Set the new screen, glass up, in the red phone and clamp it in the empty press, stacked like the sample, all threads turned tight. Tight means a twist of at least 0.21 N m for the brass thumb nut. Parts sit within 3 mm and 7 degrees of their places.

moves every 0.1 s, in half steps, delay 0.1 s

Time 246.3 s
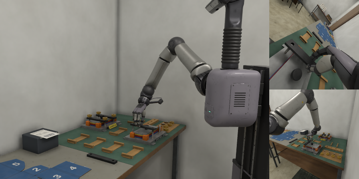C508 R508594564499600494443494418018t513522605i520552605m507553605r492536547e554489571

hold
hold
hold
hold
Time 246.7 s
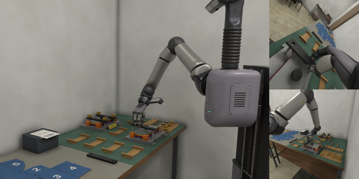C508 R508594564498600494442494418018t513522605i520553605m504552605r492536547e554489571

R499500498501496502500
R497502497503492503500
R497508497504492505500
R499510498503494503500
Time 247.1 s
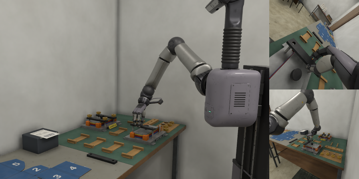C508 R508595564497600495445494417018t514522605i520553605m504552605r492536547e554489571

R502510499
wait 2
R500506500
R499502498500498500500
R499498498502494499500i497485494
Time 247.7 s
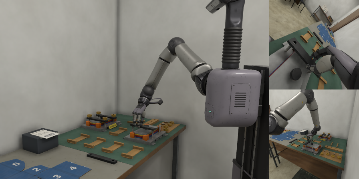C508 R508595564496600496446494416018t514522605i520553605m504552605r492536547e554490571

R501494497501488497500
R501494497503486497500
R501492497501486497500
R499494498502490499500
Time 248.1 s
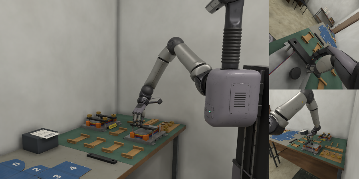C508 R508594564498600496451495413018t514522605i519553605m504552605r492536547e553489570

Rt501529489
hold
hold
hold
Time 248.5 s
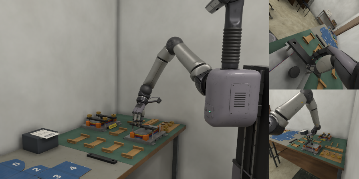C508 R508594564498600497455496411018t514522605i519553605m504552605r492536547e552489569

hold
hold
R501502497498498496500
R501506497498498495500
R501510497498498495500
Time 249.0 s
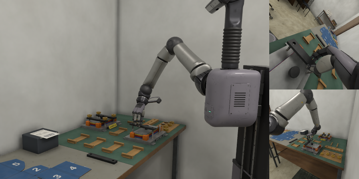C508 R508594564499600496455496411018t513522605i519553605m504552605r492536547e552489569

R499512498
hold
hold
hold
